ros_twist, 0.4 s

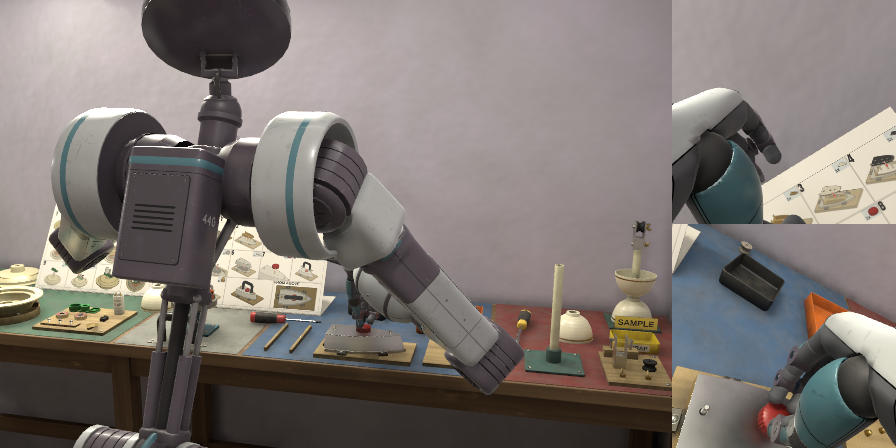R 632 -85 90, 0 0 -100, 98 -20 0, 11, tips 21 42 153, 34 74 154, 9 73 153. L 844 301 343, 36 5 -93, -93 -10 -36, 39, tips 22 -17 145, 22 -99 147, 9 -54 92. Base. Camera -988 -625 677, 92 35 -20, 36 -93 0

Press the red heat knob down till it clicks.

right_twist: {linear: {x: -0.001, y: 0.001, z: -0.018}, angular: {x: 0.00, y: 0.00, z: 0.00}}
right_gripper: {position: 0.013}
right_thumb: {thumb_x: 0.000, thumb_y: 0.000, thumb_z: 0.000}
right_index: {index_x: 0.000, index_y: 0.000, index_z: 0.000}
right_middle: {middle_x: 0.002, middle_y: 0.002, middle_z: 0.002}
left_twist: {linear: {x: 0.000, y: 0.000, z: 0.000}, angular: {x: 0.00, y: 0.00, z: 0.00}}
left_gripper: {position: 0.039}
left_thumb: {thumb_x: 0.000, thumb_y: 0.000, thumb_z: 0.000}
left_index: {index_x: 0.000, index_y: 0.000, index_z: 0.000}
left_middle: {middle_x: 0.000, middle_y: 0.000, middle_z: 0.000}
cmd_vel: {linear: {x: 0.000, y: 0.000}, angular: {z: 0.000}}
